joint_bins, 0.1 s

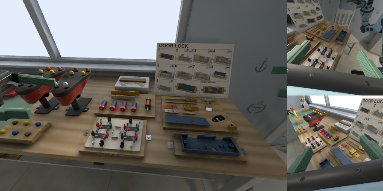R joints 37 56 56 132 -72 78 -9, 396 -379 277, 75 62 -24, 65 -76 5, 110. L joints 86 39 -12 107 -63 83 -31, 494 168 251, 1 -96 -26, -100 -1 0, 110. Torso joints 262. Base. Camera 242 -20 398, 79 -18 -59, -22 -98 0

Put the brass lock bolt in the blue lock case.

129 129 127 127 128 127 128 248 128 128 128 128 128 128 128 255 128 128 128 128
